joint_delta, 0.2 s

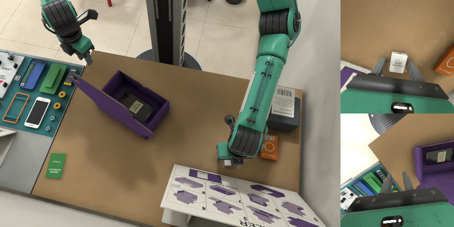R joints 8 23 -37 120 24 -110 65, 391 -143 148, 0 0 -100, 31 95 0, 30. L joints 17 32 -18 72 35 -82 24, 559 435 16, 0 0 -100, -33 94 0, 65. Torso joints 903. Base. Camera 790 302 876, -36 -12 -93, -28 96 -2

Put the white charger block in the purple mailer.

R500500500500500499500500 L498501501503500503500496
